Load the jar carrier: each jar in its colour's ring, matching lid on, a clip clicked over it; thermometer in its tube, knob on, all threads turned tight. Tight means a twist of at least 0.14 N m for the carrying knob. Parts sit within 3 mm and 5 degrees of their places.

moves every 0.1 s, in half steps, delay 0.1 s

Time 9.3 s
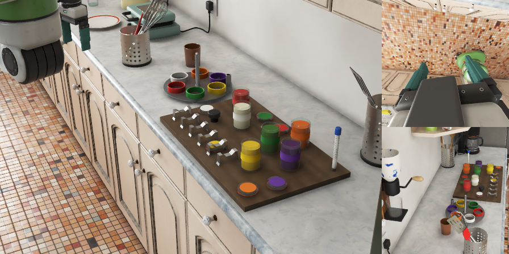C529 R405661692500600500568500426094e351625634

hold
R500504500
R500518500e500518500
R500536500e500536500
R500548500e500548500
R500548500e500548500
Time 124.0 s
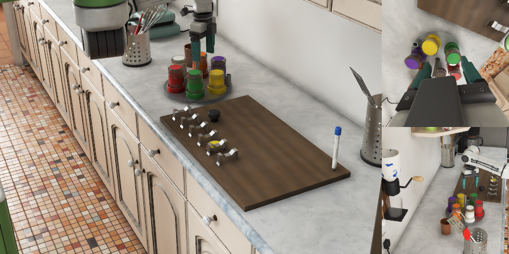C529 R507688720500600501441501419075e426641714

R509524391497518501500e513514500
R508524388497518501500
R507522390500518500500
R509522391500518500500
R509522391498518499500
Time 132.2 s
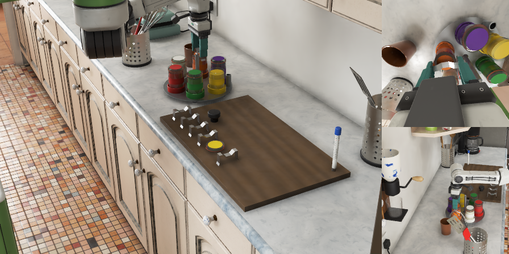C529 R504701764500600500539500408059e438645715

R500526500
R501534498e499512497
R501544498e499516497
R501552498
R499546497
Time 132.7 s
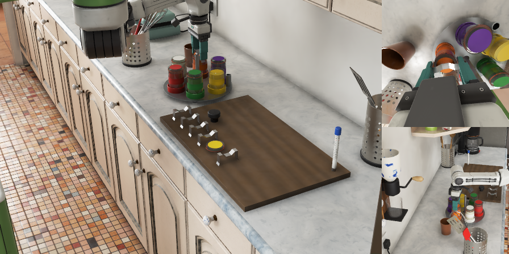C529 R505704764500600500539500408060e438645714

R499530497
R498516499
R499502497
R499496497
R499492497
R500490500
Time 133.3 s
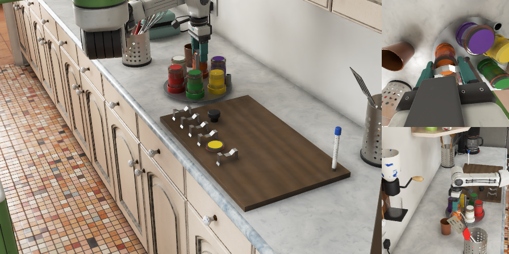C529 R505705764500600500539500408059e438647714

hold
hold
hold
hold
R500502500
R500506500
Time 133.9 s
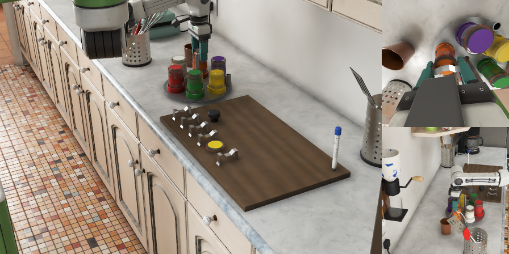C529 R505704764500600500539500408059e438646714

hold
hold
R498500499500500500513
hold
hold
hold
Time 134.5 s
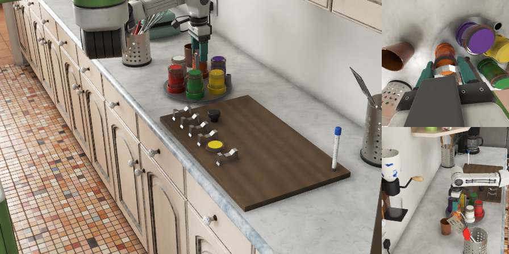C529 R505705764500600500539500408059e438647714

hold
hold
R501494498
R501472498500502500500
R502446496500504500500
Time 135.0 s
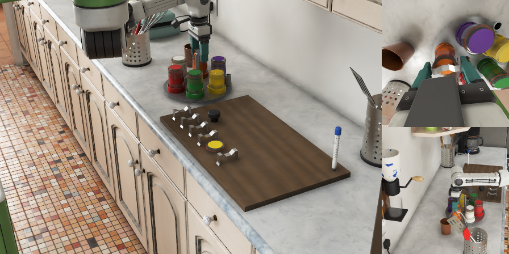C529 R505704764500600500539500408072e438646714

R500420487500514500500
R501406471500522500500
R502412445500528500500e479486501
R506432420500528500500
R505464402500530500500e468504498
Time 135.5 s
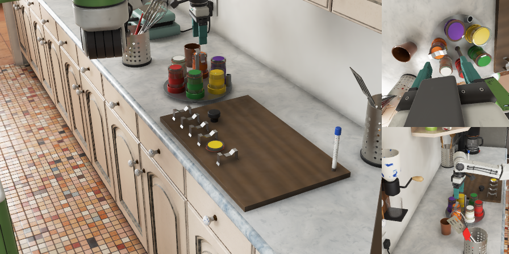C529 R505683755500600501522501402072e435640715

R506492392498532499500e466502497
R505516389497532501500e473510496
R508526388497532501500e479506497
R508532388497532501500e486506497
R508530388498534499500e490508497
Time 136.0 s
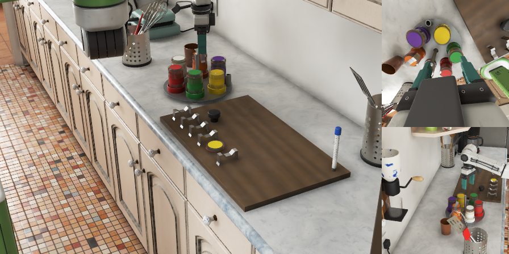C529 R507684727500600501494501400072e427641714

R505530389498534499500e498500499
R506532387498534499500e504504500
R508532388499536502500e520514501
R508530388499536502500e529522501
R507530390498534499500e531522500
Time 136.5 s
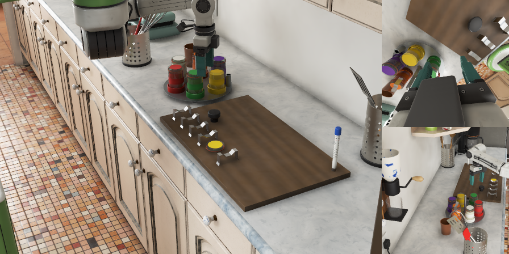C529 R508692698500600501462501407072e427642714

R507530390498534499500
R507528390498534499500
R507528390497534501500
R506528392499532502500
R506528392500532500500
